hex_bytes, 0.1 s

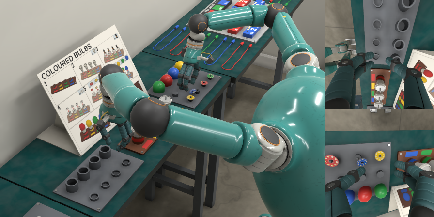R 116 1084 1718, -12 97 -20, -45 -23 -86, 64, tips 0 -41 140, 12 40 141, -12 40 141. L -127 1035 1303, 1 100 -1, -88 1 47, 26, tips 0 22 146, 12 -21 147, -12 -21 146. Base. Camera 1143, 1 57 82, 100 -2 0

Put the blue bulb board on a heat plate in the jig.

8017EB8568008008007E9800800800800800800800800800800800800800800800CAD800800800800800800800800800800800800
